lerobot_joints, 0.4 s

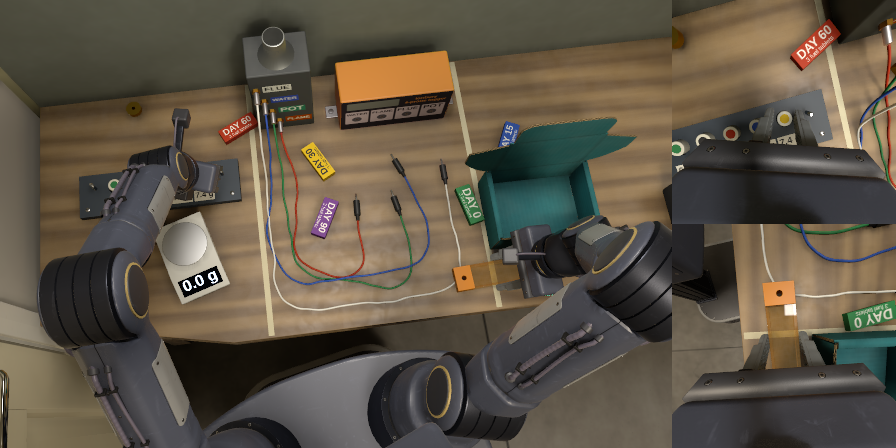R joints 23 11 -36 130 22 38 21, 233 -363 860, 14 33 -93, 98 -16 9, 42. L joints -23 48 -18 92 4 25 154, 573 84 869, 30 -19 -93, -53 -85 0, 28. Torso joints 501. Base. Camera 109 -14 1965, 26 -9 -96, -32 -95 0
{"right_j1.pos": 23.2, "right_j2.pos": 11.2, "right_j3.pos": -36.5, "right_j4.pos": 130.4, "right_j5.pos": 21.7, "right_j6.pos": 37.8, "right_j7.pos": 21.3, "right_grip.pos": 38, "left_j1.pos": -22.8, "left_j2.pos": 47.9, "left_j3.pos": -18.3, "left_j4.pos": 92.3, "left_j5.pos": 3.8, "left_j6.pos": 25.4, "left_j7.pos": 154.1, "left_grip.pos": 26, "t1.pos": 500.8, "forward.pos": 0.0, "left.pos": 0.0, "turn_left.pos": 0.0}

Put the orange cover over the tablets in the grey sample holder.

{"right_j1.pos": 21.8, "right_j2.pos": 8.7, "right_j3.pos": -37.4, "right_j4.pos": 130.6, "right_j5.pos": 18.8, "right_j6.pos": 39.2, "right_j7.pos": 24.2, "right_grip.pos": 32, "left_j1.pos": -23.4, "left_j2.pos": 46.8, "left_j3.pos": -18.7, "left_j4.pos": 92.1, "left_j5.pos": 3.8, "left_j6.pos": 26.7, "left_j7.pos": 154.2, "left_grip.pos": 33, "t1.pos": 500.8, "forward.pos": -0.1, "left.pos": 0.0, "turn_left.pos": 0.0}
